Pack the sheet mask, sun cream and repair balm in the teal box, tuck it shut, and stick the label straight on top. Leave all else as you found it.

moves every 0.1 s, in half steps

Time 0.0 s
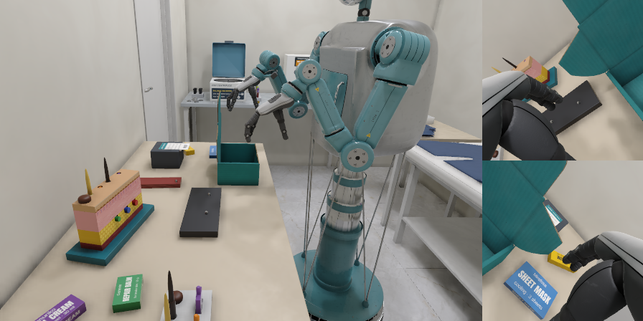C522 R504572574500600500402500483096t515488623i521606624m504606625e565576611 L522573477500600500598500517096t515512623i521394624m504394625e588581466

Lm500501500
R475508506500496500500 L496502472500496500500t500494501i500506501m500506500e499498469
R433522514500488500500 L490506430498492499500t500489501i500511501m500512500e499492419
R402528513500482500500 L485508400496488499500t500492501i500507501m500511500e504484386
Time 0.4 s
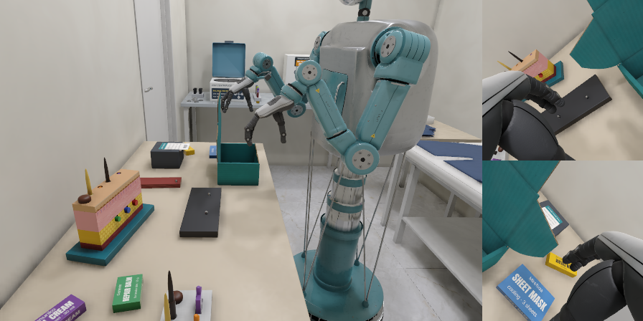C522 R495575576500600500403500477096t515488623i521606624m504606625e563575612 L521573468501600499598500521086t515504624i521403626m504403625e588580459

R392526507500480500500 L483508392496488499500t500494500i500505500m500505500e511480397
R390520502500478500500 L485506394498488499500t500496500e516484426
R389516500499478502500 L485506394498486499500t500487501i500509501m500503500
R387514498499480502500 L485508394496486499500t500497500i500501500m500501500
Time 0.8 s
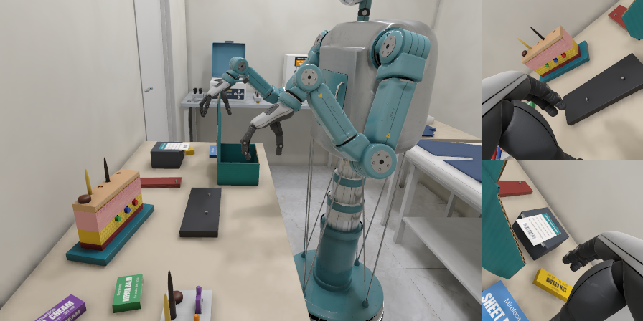C522 R472579576501600500407500462096t515488623i521606624m504606625e551569611 L518575445502600497595499531071t515495625i521410626m504407625e591576442

R388514496501480502500 L485508394496488499500t500502500
R415508496501486502500 L485508394496488499500
R460504497 L483508394496488499500
L485506394496486499500
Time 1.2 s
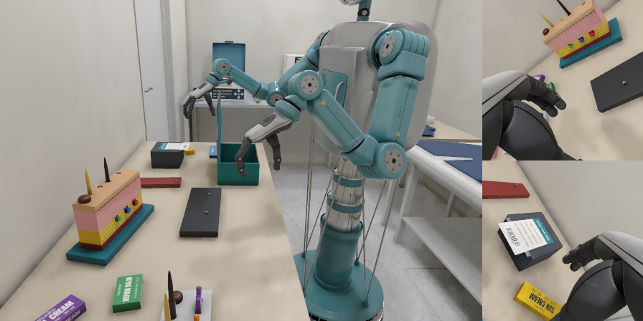C522 R457581576500600500411500455096t515488623i521606624m504606625e540562608 L515577422503600495592499539077t515499625i521407626m504407625e592573434

L485506394496486499500
L485508394496488499500
L483508394496488499500
L484508396496488499500
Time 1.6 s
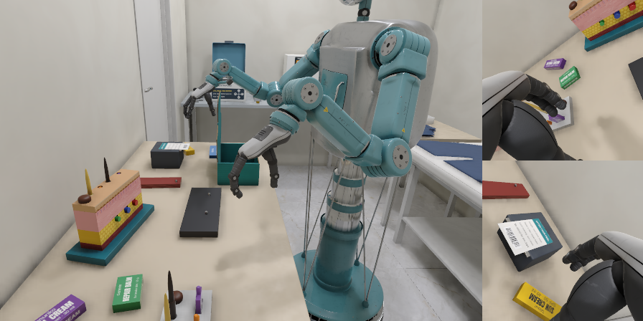C522 R458581576500600500411500455096t515488623i521606624m504606625e540562608 L512578400505600493588499547077t515499625i521407626m504407625e591569426

R500500500500498500500 L486508396496486499500
L485506394496486499500
L483506394496488499500
L487506422496492499500
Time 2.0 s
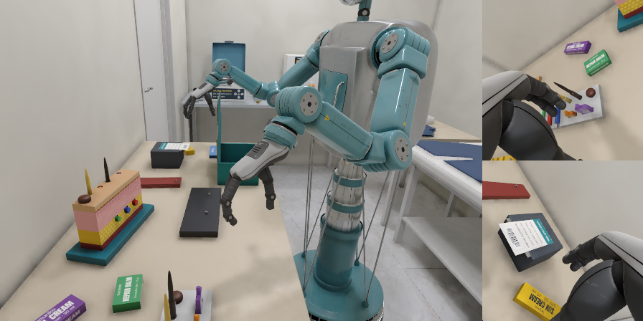C522 R458581575500600500411500454096t515488623i521606624m504606625e540562608 L509580378507599491583499555077t515499625i521407626m504407625e587562420

L495504464
L498500494498498501500
hold
hold
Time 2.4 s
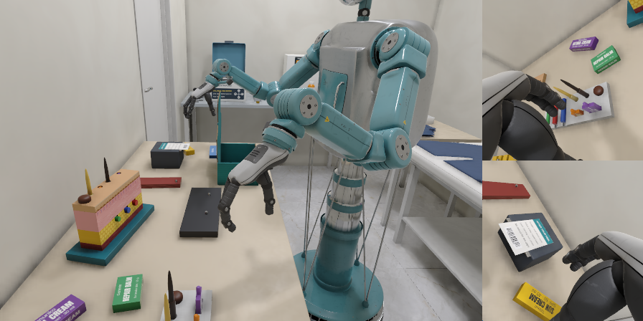C522 R458581576500600500411500455096t515488623i521606624m504606625e540562608 L508580375507599490583500556077t515499625i521407626m504407625e586561419

L500502500 B500504496
B501514486
B503527472
B504540459
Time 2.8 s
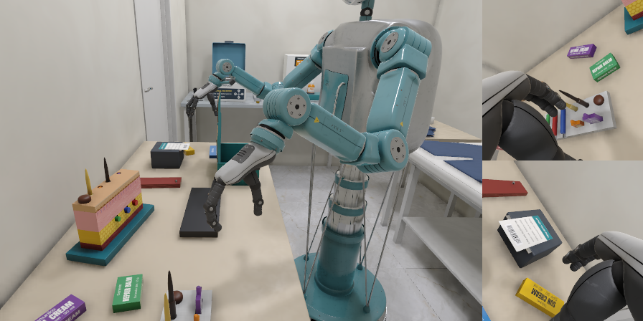C522 R461581577500600500408500460096t515488623i521606624m504606625e544562605 L500580374506599490586500551077t515499625i521407626m504407625e582561414

B505551450
B506557443
B507560439
B507559439
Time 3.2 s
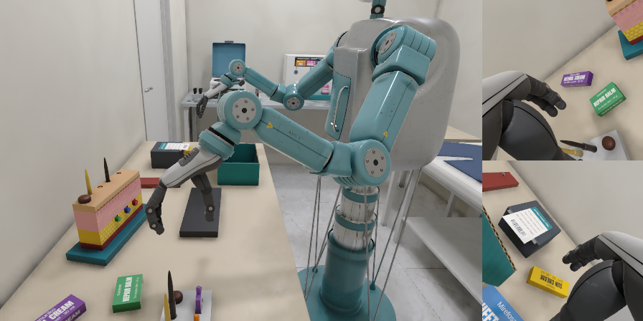C522 R473581577500600500403500477096t515488623i521606624m504606625e558562591 L475580370505599489594500535077t515499625i521407626m504407625e564561397

B507556443
B506549450
B504539460
B503527473
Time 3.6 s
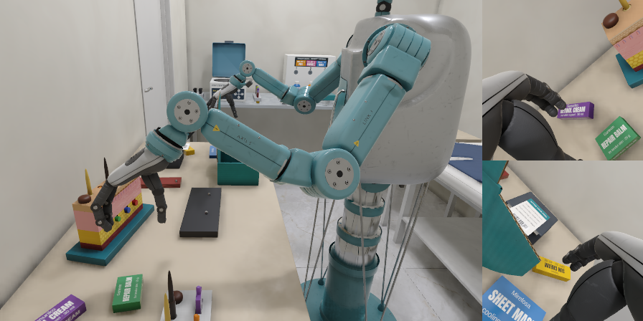C522 R481581575500600500400500491096t515488623i521606624m504606625e569562576 L454580370503599488598499522077t515499625i521407626m504407625e544561383

B501513486
hold
hold
hold
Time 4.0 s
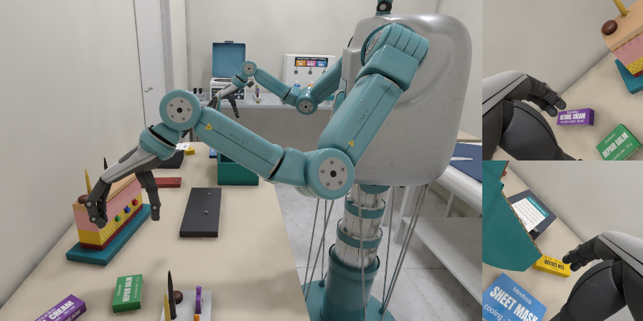C522 R482581576500600500400500492096t515488623i521606624m504606625e571562574 L453580371503599488598500520077t515499625i521407626m504407625e541561382

hold
hold
hold
R500508500 L501506502
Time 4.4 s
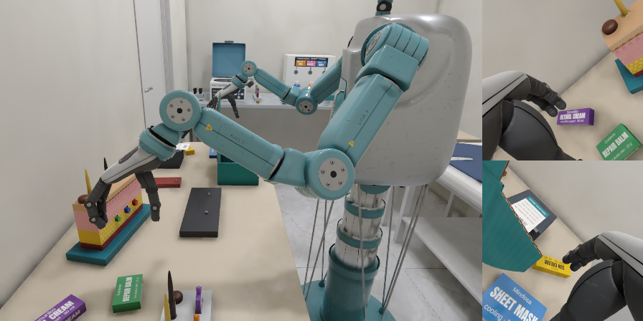C522 R482581576500600500400500492096t515488623i521606624m504606625e571562574 L453580371503599488598500520077t515499625i521407626m504407625e541561382

R496546501 L497546503500498500500
R492588500 L493588506500496500500
R488606502 L490606507500496500500
R486602502 L488600502
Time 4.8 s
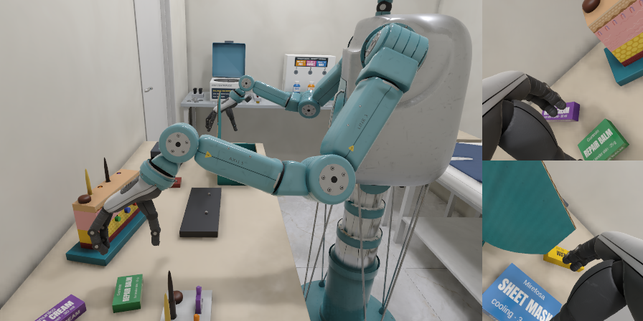C522 R480598576500600500400500492096t515488623i521606624m504606625e573566571 L451598372503599489597499523077t515499625i521407626m504407625e543564385

R485590500 L488588495498498501500
R485576498 L487578491
R489562499 L491564490
R494552500 L496552493501500502500
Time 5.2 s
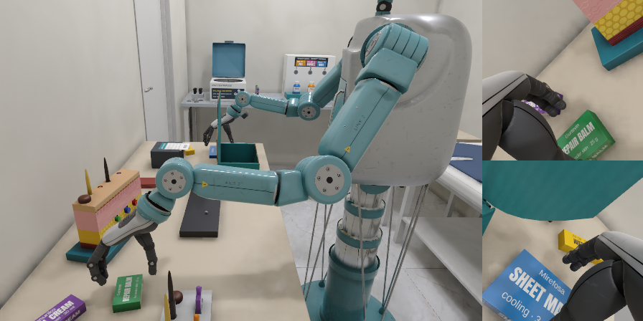C522 R478614576500600500400500492096t515488623i521606624m504606625e572567568 L449613370503599488597500523077t515499625i521407626m504407625e543566388

R498546501 L498544494
R500540500 L501540496
R500524500 L499524498
hold
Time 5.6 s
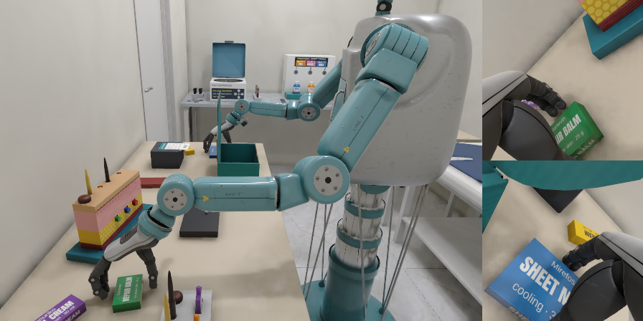C522 R477621576500600500400500492096t515488623i521606624m504606625e571567566 L449620370503599488597500523077t515499625i521407626m504407625e543566389

hold
hold
Rt500502501i500498501m500497500 Lt500499500i500502500m500503500
Rt500508501i500492501m500492500 Lt500493500i500507500m500508500
Rt500511501i500489501m500488500 Lt500490500i500511500m500512500
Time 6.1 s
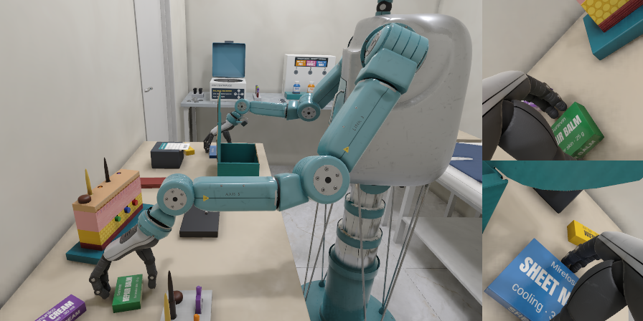C522 R477621576500600500400500492096t515491624i521602625m504603625e571567566 L449620370503599488597500523072t515497625i521410626m504410625e543566389

Rt500512500i500487500m500488500 Lt500490500i500511500m500512500
Rt500512500i500489500m500488500 Lt500490500i500511500m500512500
Rt500502500i500500501m500501500 Lt500491500i500512500m500512500
Rt500506501i500499501m500501500 Lt500491500i500512500m500511500
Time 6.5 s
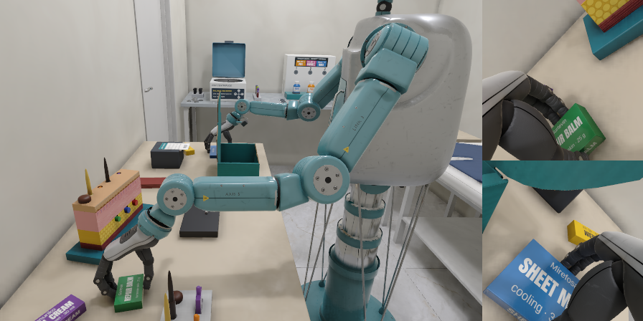C522 R477621576500600500400500492082t516498624i521595626m504595625e571567566 L449620370503599488597500523046t515486625i521425626m504425626e543566389

Rt499510502i500495501m500499500 Lt500500499i500500499m500500499
Rt500512501i500493500m500496500 Lt500494499i500500499m500499499
Lt500489499i500502499m500500499
R500496500 L500496500t500490499i500504499m500502499
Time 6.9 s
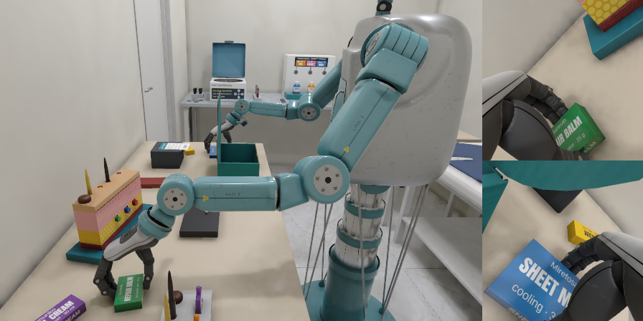C522 R477621576500600500400500492080t515500624i521595625m504595625e571567566 L449620370503599488597500523046t515485625i521424625m504424625e543566389

R500474500i499493501 L500480500t500489499i500508499m500506499
R502448501 L501460502
R515436508 L501438504
R532434517500502500500 L499430504
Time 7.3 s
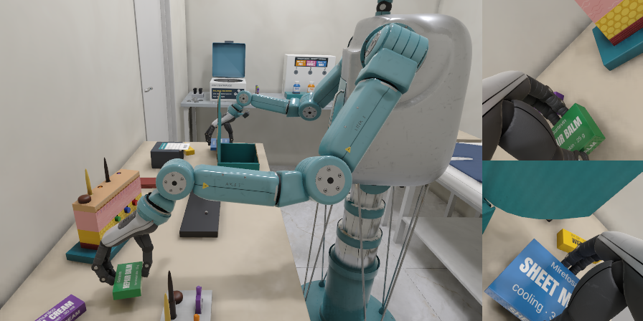C522 R479610577500600500400500492080t515500624i521595625m504595625e573567568 L449610370502599488597500523045t515485625i521425625m504425625e543566388

R556444527 L499452502
R574458530
R579466520
R575468505 L500500500
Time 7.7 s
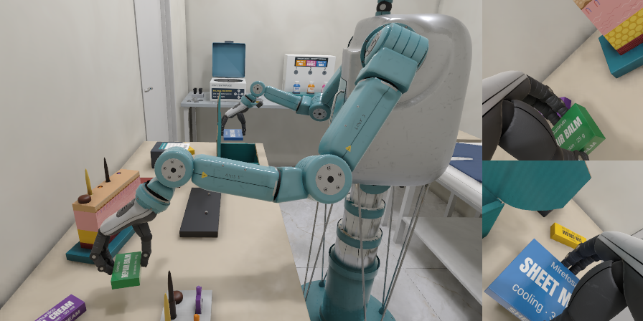C522 R494601582500600501400500493080t515500624i521595626m504595625e585569575 L449606371503599488597500523045t515485625i521426625m504425625e543565387

R568472484499502498500
R561474467e550516493
R549478446
R534482425498502501500
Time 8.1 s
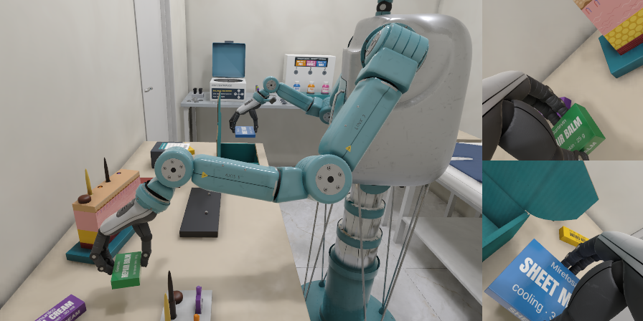C522 R506596573500600500400500494080t515500624i521595626m504595625e596572575 L449606371503599488597500523045t515485625i521426625m504425625e543565387

R521484408
R509484397499502498500
R497484392
R488484391
